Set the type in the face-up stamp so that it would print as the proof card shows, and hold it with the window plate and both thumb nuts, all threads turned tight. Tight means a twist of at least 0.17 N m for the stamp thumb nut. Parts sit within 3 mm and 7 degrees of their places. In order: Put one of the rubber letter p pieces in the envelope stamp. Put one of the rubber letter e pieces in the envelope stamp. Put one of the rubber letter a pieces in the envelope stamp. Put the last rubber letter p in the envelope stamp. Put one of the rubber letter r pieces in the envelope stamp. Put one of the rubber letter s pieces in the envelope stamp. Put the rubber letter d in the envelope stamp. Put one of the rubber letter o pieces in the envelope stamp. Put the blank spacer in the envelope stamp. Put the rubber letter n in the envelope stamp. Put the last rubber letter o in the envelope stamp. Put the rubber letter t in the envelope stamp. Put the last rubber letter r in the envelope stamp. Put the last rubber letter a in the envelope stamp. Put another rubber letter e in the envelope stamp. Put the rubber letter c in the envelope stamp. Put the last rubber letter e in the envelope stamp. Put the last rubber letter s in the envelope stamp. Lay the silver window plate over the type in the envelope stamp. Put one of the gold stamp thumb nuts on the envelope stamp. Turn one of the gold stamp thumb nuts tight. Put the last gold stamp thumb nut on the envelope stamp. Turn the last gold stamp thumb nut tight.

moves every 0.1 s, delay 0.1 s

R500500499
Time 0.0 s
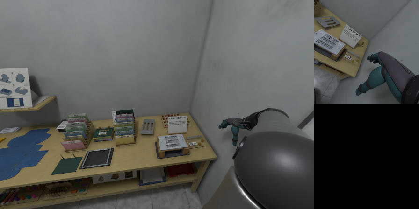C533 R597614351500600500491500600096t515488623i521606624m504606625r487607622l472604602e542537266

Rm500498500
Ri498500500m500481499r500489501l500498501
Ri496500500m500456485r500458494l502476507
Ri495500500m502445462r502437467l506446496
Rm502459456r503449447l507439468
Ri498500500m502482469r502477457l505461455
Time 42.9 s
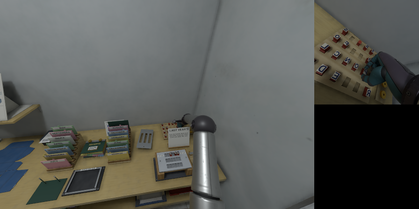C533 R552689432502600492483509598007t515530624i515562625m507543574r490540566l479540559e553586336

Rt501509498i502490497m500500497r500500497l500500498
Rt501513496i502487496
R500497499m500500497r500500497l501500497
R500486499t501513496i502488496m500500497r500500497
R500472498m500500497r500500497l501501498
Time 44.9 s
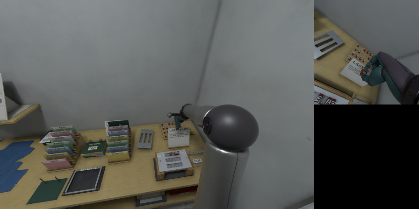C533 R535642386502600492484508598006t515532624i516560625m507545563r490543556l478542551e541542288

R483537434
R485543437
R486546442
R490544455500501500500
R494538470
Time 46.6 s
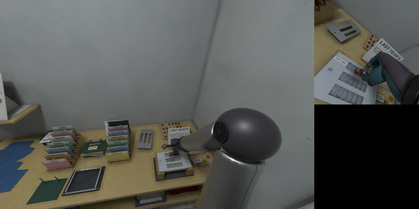C533 R529667359501600497485504599006t515532624i516560625m507545563r490543556l478542551e545541286

R500508499
R500507499
R500506499
R501505499
R501504499
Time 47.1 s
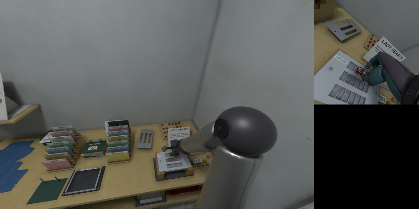C533 R528670359501600497485503599006t515532624i516560625m507545563r490543556l478542551e546542289

R501503499
hold
R500501499
hold
hold
hold
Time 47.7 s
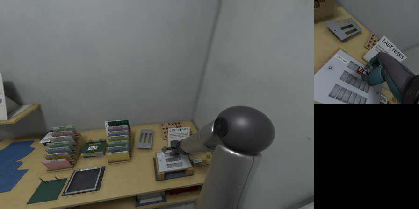C533 R528671359501600497485503599006t515532624i516560625m507545563r490543556l478542551e547543290

Rt501508498i502491497
Rt500503499i500497499
Rt500499500i500501500
Rt500497500i499503500
Rt500497500i500503500
hold
Rt500499500i500503500m500499503r500498502l500499502
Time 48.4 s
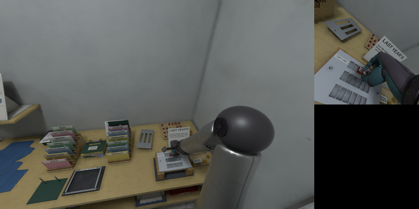C533 R528671359501600497485503599011t515528624i515563625m507545563r490543556l478542551e547543290

Ri500503500m500500504r500499504l500499503
R501497499m500497506r500498507l501498506
R501486499t500499500m499499507l500499504
R501473502m499500504r500500504l500500503
R502460514m500501504r500500502l500500502
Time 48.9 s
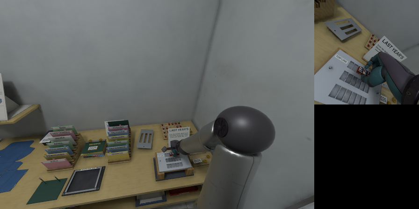C533 R529670359501600497485503599012t515528624i516566625m506542570r490541563l478540557e546542287

R504453528r500500502
R506451544t500500501m500500502e482496490
R508453555m500500502r500500502l501500501e486501504
R509459563501500501500r500499501e491505519
R510465568502500500500r500499501e497509530
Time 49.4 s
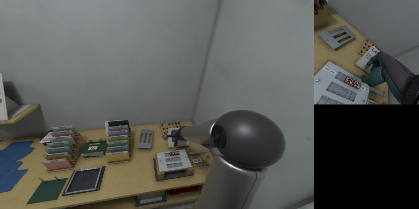C533 R530653372500600497485503599013t515527625i516567625m507543574r490541565l479540559e540540284

R511474572503499500500l500499501e501514539
R511482574503499500500
R511492575503499501500
R511500575504499501500
R511510574
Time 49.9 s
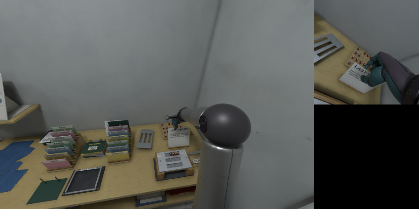C533 R533644401500600500484500599013t515527625i516567625m507543574r490540566l479539560e541547301

R510519572504499500500
R509529570
R508537567503500500500
R508543563
R508548561
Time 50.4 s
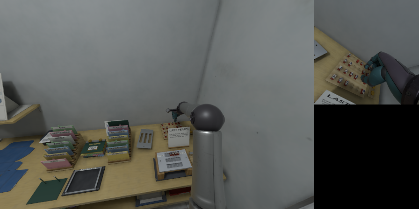C533 R536653428500600503483497598013t515527625i516567625m507543574r490540566l479539560e543565323

R507550558502500500500
R507552556
R505552547
R504551536502500501500
R503546522
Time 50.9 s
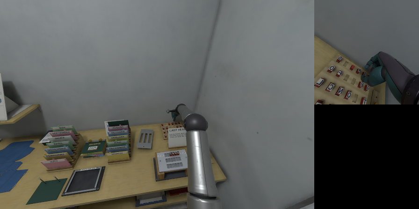C533 R539672450500600504483496598013t515527625i516567625m507543574r490540566l479539560e544592340

R502538512
R501525505501500500500
hold
hold
R500501499
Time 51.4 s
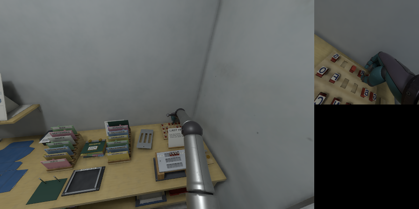C533 R539684454499600505483495598013t515527625i516567625m507543574r490540566l479539560e544601343

hold
hold
hold
R500504499
R500508498
R500511498
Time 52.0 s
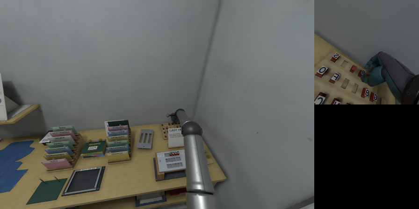C533 R539686454499600505482495598013t515527625i516567625m507543574r490540566l479539560e544602343

R500510499t500505500i500496500
R500508499
R500505499i500496500
Rt500504499i500497499
Rt501509497i501492498m500500498r500501498l500501498
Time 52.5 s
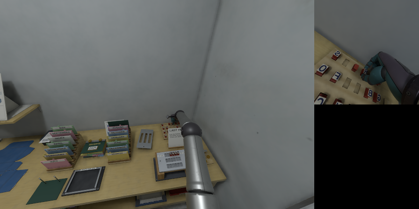C533 R539689454499600505483495598006t515532625i516563625m507543574r490540566l479539560e544604344

Rt501514495i502488496m500500497r500500497l501500497
Rt501514496i502487496m500500497r500500497l501501497
Rm500500497r500500497l501501497
Rm500500497r500500497
R500498499m500500497r500500497l500500498
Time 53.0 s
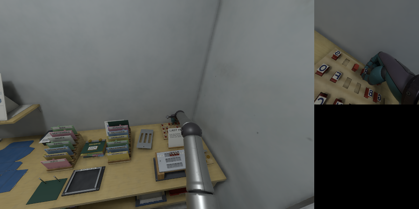C533 R539689454499600505483495598004t515534624i516562625m507543570r490540562l479540555e544604344

R500487499t501512496m500500497r500500497l500500498
R500473498
R499457492t501511497i501489497m500500497r500501497l500501498
R498446483t501510497m500500497l500501498
R495442469m500500497
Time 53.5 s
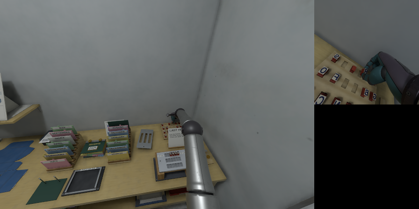C533 R538679453499600505482495598004t515534624i515562625m507543565r490541558l479541552e544596341

R493441458t501509497i502491497m500501498r499501499l500501499
R491442449t500508498i501492498
R490443444t500507498i501493498m500501499r500501499
R489446440r500501499
R488450438t501507498
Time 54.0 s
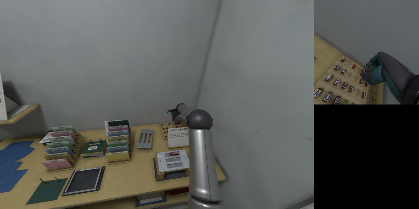C533 R535657435499600506483494598005t515533624i515562625m507545563r490542556l478542551e543568326

R487457434499501500500i501494498
R486463431
R485470427t501506498
R484477425t501509497i501491497
R484486423t501511497i502488497
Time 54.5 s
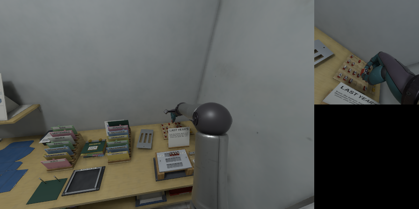C533 R530643409499600505483495598005t515533624i515562625m507545563r490542556l478542551e540548303

R484495423t501513496i502487496r500501500
R484506423
R484515424
R484525427t501512496i502489496
R485533430t501511497
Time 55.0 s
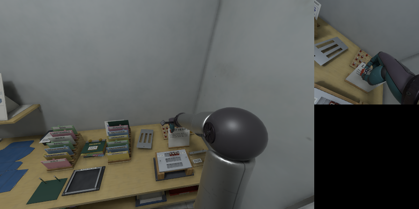C533 R524645380499600505484495599004t515534624i515561625m507545563r490543556l478542551e539540282

R486539433
R487542438t502512496i502488496
R490541452t502514496i502487496
R494537467
R497526482
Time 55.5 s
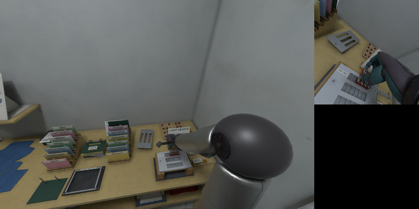C533 R520660359499600505484495599004t515534624i516562625m507545563r490543556l478542551e539539279

hold
Rt501512496i502488496
Rt501511497i502489497
Rt501510497i501490497
hold
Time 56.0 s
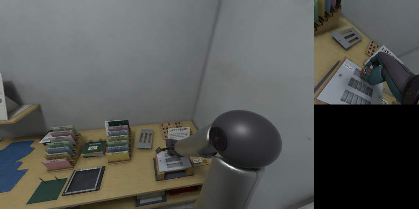C533 R520664357499600505483495598005t515534624i516562625m507545563r490543556l478542551e540540282

Rt501509497i501491497
Rt501508498
Ri501492498
Rt501510497i501490497
hold
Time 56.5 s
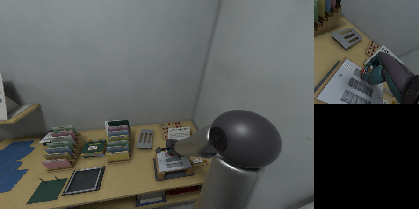C533 R520664357499600505483495599005t515533624i515562625m507545563r490543556l478542551e540540282

hold
Rt501509497i502491497
hold
R501500500
Rt501512497i501489497
Rt501513496i501487496
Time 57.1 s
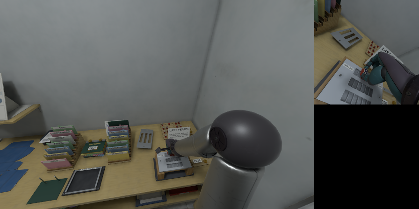C533 R520664357499600505483495599005t515533624i516562625m507545563r490543556l478542551e540540282

hold
R501500499
Rt501511497i502489497
Rt501510497i502490497
R501500499500501500500t501509497
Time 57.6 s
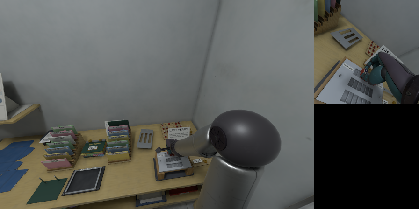C533 R520664357499600505483495599005t515534624i516562625m507545563r490543556l478542551e540540282

R501504499t501508498i501491498
R501508499i501492498
R501510499500501500500
R501510499t501507498i501493498
R500509499t501505499i500495498m500500501
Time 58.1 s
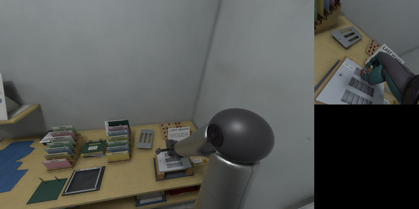C533 R520667357499600504485495599005t515533624i516562625m507545563r490543556l478542551e540541285

R500508499t501504499i500496499m499500502r500499502l501499501
R500507499t500503499i500497499m499500503r500499503l501499502
R501506499t501505499i501495499m500500503
R501506499i501494498
R501505499t501507498i501493498m500500501
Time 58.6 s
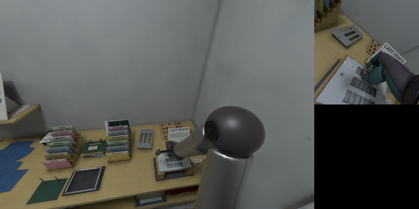C533 R520670357500600504485496599005t515533624i516562625m507544566r490542559l479541553e540542289

Rt500507498m500500499r500500499l500500499
Rt500508498i501492498m500500498
Rt500509498i501491498r500501498
Rm500501498l500501499
Rt501508498i501492498r499501498
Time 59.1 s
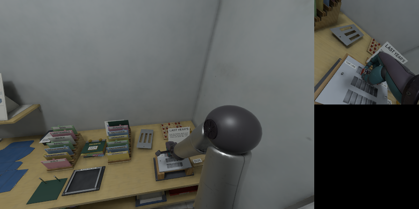C533 R520671357499600505485495599005t515533625i515562625m507545564r490543557l478542552e541542290

Rt501506498i501494498r499500499
Rt501504499i501496499m500499501r500499501l500499501
Rt500503499i500497499m500499503r500499502l501499502
Rt500502499i500498499m500500502l500499501
Rt500501500i500499500m500501500r500500499l500501500
Rt500499500i500501500m500500498l500501499
Rt500497500i500503500m500500498
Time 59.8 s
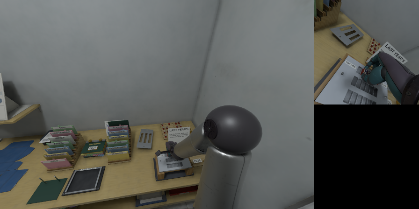C533 R520671357500600505485495599007t515532625i515563626m507545565r490542558l478541553e541542290

Rt500495500i500504500r500501499
Rt500496500
Rt500497500m500498503r500499504l500500501
Rm500499507r500499504l501497503
R500498499m500498507r500499503l500498503
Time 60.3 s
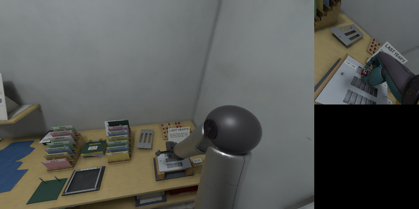C533 R520671357500600505485495599013t515527625i515567626m507544565r490542559l478542553e541542290

R500487499m499500505r500498504
R501475502m499499503l500500502
R505462512m500500502r500499503
R509455525m500500502r500500502l501500502
R514454539r500500502
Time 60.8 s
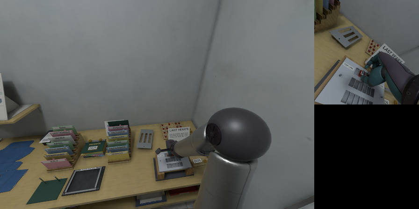C533 R520664359500600505485495599013t515527624i515567626m506542572r490540564l478540556e539539281

R517456550m500501501l500500502
R520461558m500501501r500501501l500500502
R521467563501499499500m500501501
R523474566
R523480568l501499501
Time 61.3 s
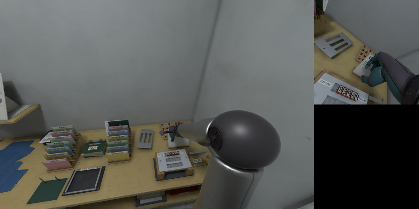C533 R526648379500600505484495599014t515527624i515567626m506543574r490540566l478540559e540541285

R523487569501499499500
R523493570501499498500
R523501569502499498500
R522509569
R521518567502500499500
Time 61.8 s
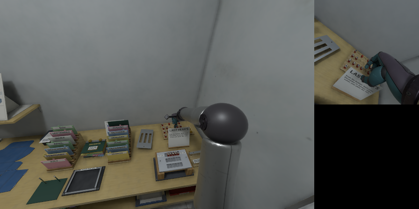C533 R534645406502600505483495598014t515527624i515567626m506543574r490541566l479539560e543549304

R520525566
R519532563502499499500
R518538561
R517542558
R516545557501500499500
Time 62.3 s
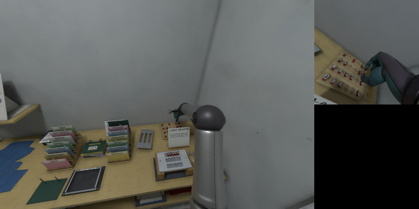C533 R541656431503600507482494598014t515527624i515567626m506543574r490541566l479539560e546567325

R516546555
R515547553
R512548544
R509547533
R506542520
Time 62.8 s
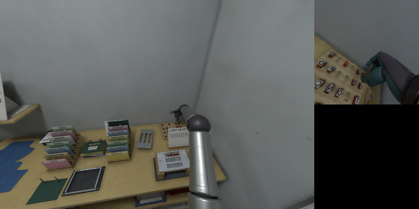C533 R547674452504600506482494598014t515527624i515567626m506543574r490541566l479539560e548594340

R503535511
R501523504
hold
R500504499501500500500
hold
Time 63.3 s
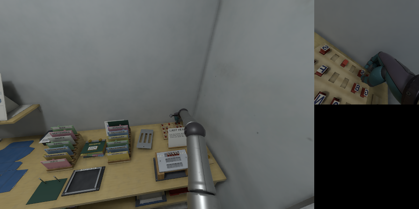C533 R548685456504600507482494598014t515527624i515567626m506543574r490541566l479539560e548603343

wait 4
R500499499
hold
hold
R499503499
R500507499500501500500
R500510499
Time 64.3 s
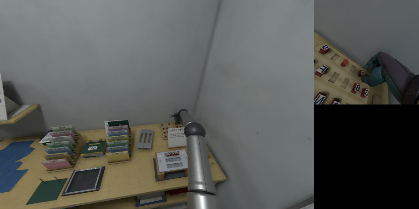C533 R548686456504600508482493598014t515527624i515567626m506543574r490541566l479539560e548603343

R500511499t500506500i500494500
R500509499
Rt500501500i500498500
R500502499t501506498i501494498m500500499r500500499l500500499
Rt501510497i501490497m500500497r500500497l500500497
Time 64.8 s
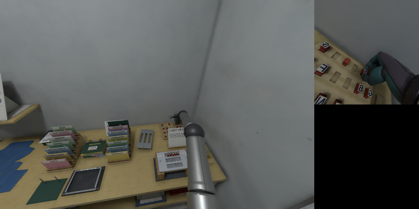C533 R548689456504600507483493598007t515531624i516562625m506544574r490540566l479539560e548605344

Rt501514496i502487496l501500497
Rt501514496i502487496m500500497r500500497
Ri502487496m500500497r500500497l501501497
Rm500500497
R501497499t501513496m500500497r500500497l500500498
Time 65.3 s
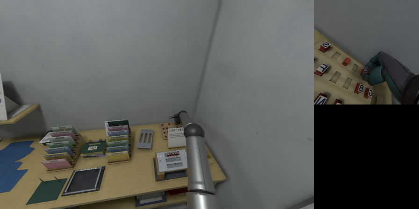C533 R548689456504600507483493598004t515533624i516561625m506544569r490540561l480540555e548605344

R501487499t501512496i502489496m500500497r500500497l500500498
R500474498t501510497i501490497m500500497l500500498
R498459493i501491497m500500497r500501497l500501498
R495450486m500500497e492456487
R490446474t501509497l500501499
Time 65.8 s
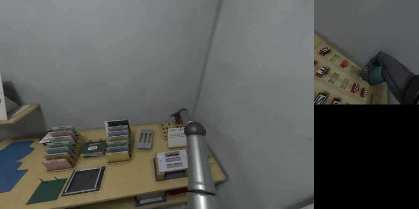C533 R547680455504600508483493598005t515533624i515561625m507544565r490541557l479540552e548598341

R486444464t501509498m500501498r499501499l500501499
R483445455
R481446450t501511497i502490497r499501499l500501499
R480449446t501511497r500502499
R479453443t501509497i502491497
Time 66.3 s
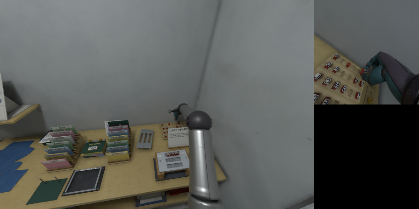C533 R541659439504600508483493598005t515533624i516561625m507545563r490542556l478542551e544571328

R479458440t501508498i501492498
R478464437
R477469434
R477475432i501492498
R476481430t501506498i501494498m500500501r500500501
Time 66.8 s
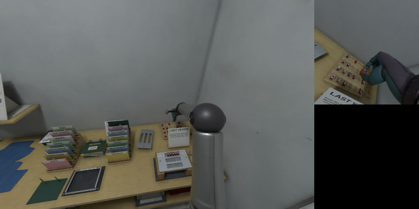C533 R533645416504600508483493598006t515533624i516561625m507545563r490543556l478542551e539551308

R477487429499501500500t500505499i500495499r500499501l500500501
R477495428t500504499i500496499m500499503r500499502l501499502
R478503428m500499503r500499502l501499503
R478512429t501504499r500499502
R479519431t501503499i501497499m500500503r500499502l500499502
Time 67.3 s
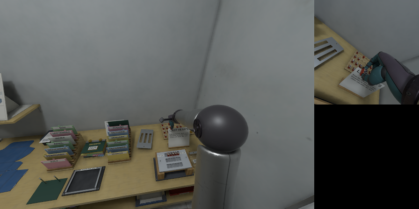C533 R524643389504600508484493598006t515532624i515562626m507544566r490542558l479541553e534541287

R480527433t500502499i500498499r500499503l500499502
R481532435m500500503l500499502
R482536436t500505499i500495498
R483537441t501509498i502490497m499500500r500500499l501501500
R487536454t501514496i502486496m500500497r500501498l501501498
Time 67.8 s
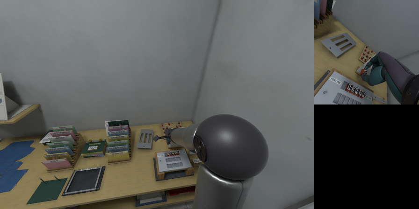C533 R517655364504600508484493598005t515532624i516561625m507544569r490541561l478540556e529539276

R492532470r500500497
R497523484m500500497r500501497l500501498
Rt502512496i502488496m500500497l500500498
Rt502510497i502490497m500501498r499501498l500501498
Rt501509498i501492498m500501498
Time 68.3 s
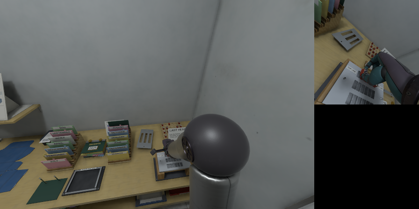C533 R515664356504600507484493598005t515532624i516560625m507544564r490542557l479541552e526540279

Rt501508498i501493498l500501499
Rt501507498i501493498r500501499
Rt500505498i501495498m500500501
Rt500504499i500496499m500500502r500500501l501499501
Rt500504499i500497499m500499503r500499503l501499502
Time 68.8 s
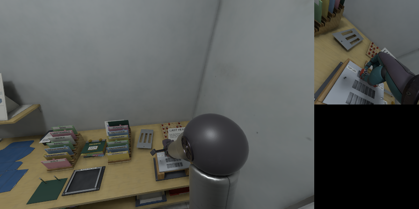C533 R515664356504600507484494598006t515532624i516561625m507545564r490543556l478542551e526540279

Rt501508498i501493498
Rt501510498i502490497m499500500r500500501
Rm500501498r500501498l500500499
Rl500501498
Rt501508497i501491497
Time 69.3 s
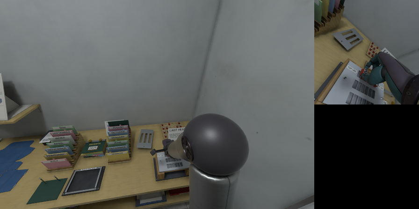C533 R515664356504600507484494598005t515533624i516561625m507545564r490543557l478541552e526540279

Rt500506498i500493498
R502500500t500505499i500495499
Rt501506498i501494498m500500501r500499501l500499501
Rt501508498i501492498
Rt501506498i501494498
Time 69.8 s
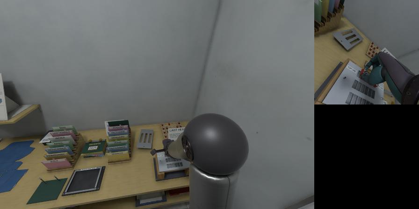C533 R515664356504600507484494598006t515532624i516561625m507545564r490542557l478541552e526540279

Rt501507498i501493498
Rr500501499
Rt500509498i501491498m500500499l501501499
R501502499500501500500t501510497i502490497
R501506499499502500500
R501510499t501508498i501492497m500500499r500500499l500500499
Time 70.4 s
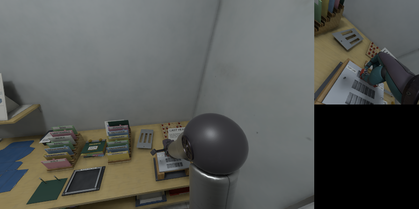C533 R515665356504600507484494599005t515533624i516561625m507545564r490543557l479542552e525540280

R500511499t501507499i501493498
R500510500i501494498m499500500l500500501
R501509499t501508498i501493498m500500501r500500501l500500501
R501507499t501507498i501494498m500500501
R501507499t500505499i500495499m500500502l501499501
